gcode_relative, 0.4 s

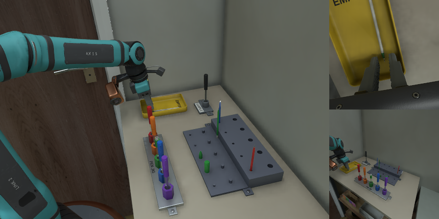R 445 301 42, 20 -1 -98, -7 -100 0, 17. Camera 363 -569 597, 13 82 -56, 97 -21 -8

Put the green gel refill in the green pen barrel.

G91 G1 X26.6 Y-31.4 Z76.1 A0.3 B3.4 C-12.0 S18.3
